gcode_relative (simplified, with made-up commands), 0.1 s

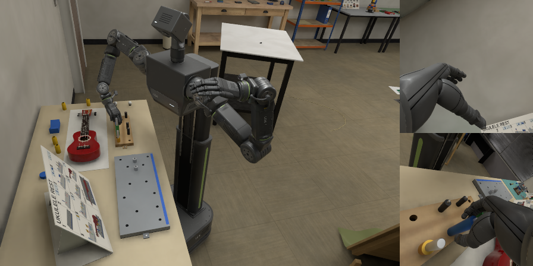R 183 -347 894, 0 0 -100, 1 100 0, 32, tips 13 17 104, 20 61 105, 6 62 105, -9 34 55, -18 33 50. L 311 381 1432, 56 -63 -53, -66 4 -75, 81, tips 13 10 103, 18 -89 104, 3 -90 105, -11 -90 102, -24 -88 86. Base. Camera 900 891 1844, -62 -52 -58, -69 72 9

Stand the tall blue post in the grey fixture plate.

T1 G91 G1 X0.5 Y-0.1 Z-0.2 A0.0 B0.0 C0.0 S32.0
